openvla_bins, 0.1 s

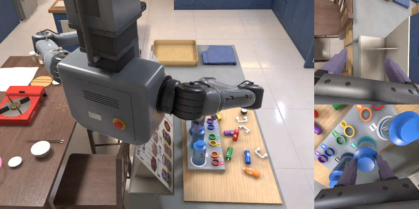R 228 126 1559, 3 76 65, -54 56 -63, 51. L -167 -257 1713, 44 37 82, 90 -15 -41, 94. Base. Camera 1304, -2 -76 -65

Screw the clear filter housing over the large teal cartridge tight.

128 128 128 127 96 100 137 128 128 128 128 128 128 255 128 128 128
